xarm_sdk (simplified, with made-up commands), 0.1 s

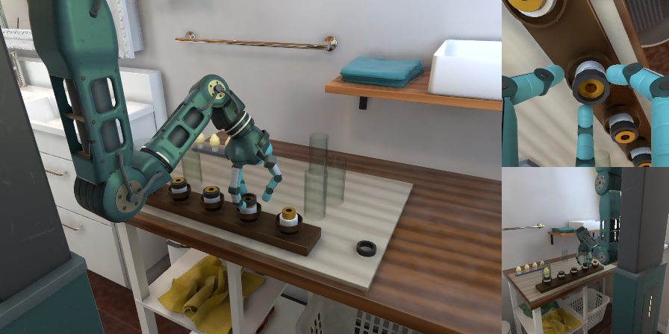R 351 -70 94, 0 0 -100, -53 85 0, 50, tips 0 -33 152, 29 17 152, -29 17 153. Base. Camera -256 -492 528, 74 51 -44, 55 -84 -4
arm.set_servo_cartesian([351.2, -70.4, 93.5, -179.9, 0.0, -148.0])
arm.set_gripper_position(287)
arm.move_thumb(0.0, -33.5, 152.4)
arm.move_index(28.7, 16.6, 152.4)
arm.move_middle(-28.7, 16.6, 152.6)
base.move(0.0, 0.0, 0.0)

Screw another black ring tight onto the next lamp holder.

arm.set_servo_cartesian([363.2, -56.1, 92.1, -179.9, 0.1, -148.0])
arm.set_gripper_position(316)
arm.move_thumb(0.0, -35.2, 152.4)
arm.move_index(31.1, 17.9, 152.3)
arm.move_middle(-31.5, 17.6, 152.6)
